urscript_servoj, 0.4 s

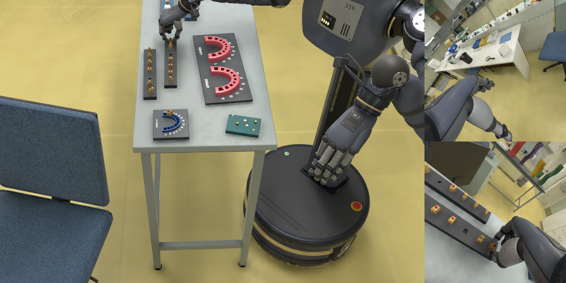R joints -35 24 49 119 32 -69 17, 274 -568 29, 0 0 -100, 76 -65 0, 5, tips 15 32 124, 16 60 126, 7 44 74, -10 40 66, -21 39 60. L joints 60 48 -24 112 56 -108 34, 534 298 334, 0 0 -100, -100 0 0, 96, tips 15 12 123, 21 -106 124, 4 -106 125, -13 -107 122, -28 -104 102. Torso joints 747. Base. Camera 1223 611 1178, -47 -46 -75, -73 69 3
servoj([-0.6096, 0.4272, 0.8477, 2.0825, 0.5584, -1.2075, 0.2926]) # right
rq_move(242) # right
set_thumb([0.015, 0.032, 0.124]) # right
set_index([0.016, 0.060, 0.126]) # right
set_middle([0.007, 0.044, 0.074]) # right
set_ring([-0.010, 0.040, 0.066]) # right
set_little([-0.021, 0.039, 0.060]) # right
servoj([1.0390, 0.8447, -0.4158, 1.9629, 0.9702, -1.8768, 0.5948]) # left
rq_move(0) # left
set_thumb([0.015, 0.012, 0.123]) # left
set_index([0.021, -0.106, 0.124]) # left
set_middle([0.004, -0.106, 0.125]) # left
set_ring([-0.013, -0.107, 0.122]) # left
set_little([-0.028, -0.104, 0.102]) # left
set_torso([0.747])
set_base([0.000, 0.000, 0.0000])

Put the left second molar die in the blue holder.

servoj([-0.6098, 0.4279, 0.8482, 2.0840, 0.5586, -1.2094, 0.2933]) # right
rq_move(255) # right
set_thumb([0.017, 0.055, 0.116]) # right
set_index([0.019, 0.038, 0.116]) # right
set_middle([0.007, 0.044, 0.071]) # right
set_ring([-0.010, 0.040, 0.064]) # right
set_little([-0.021, 0.039, 0.057]) # right
set_base([0.000, 0.000, -0.0002])
